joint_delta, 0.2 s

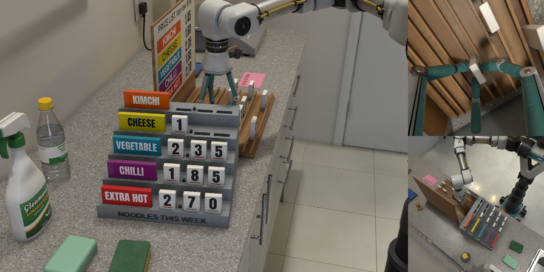R joints 93 64 -99 115 88 -84 -68, 525 -328 53, 0 0 -100, -49 87 0, 19, tips 0 -16 200, 13 8 200, -14 8 200. Torso joints 404. Base. Camera 227 921 728, 22 -84 -49, -97 -26 0

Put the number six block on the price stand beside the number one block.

R500500500500500500500484t500500500i495497499m501500500 B500500500
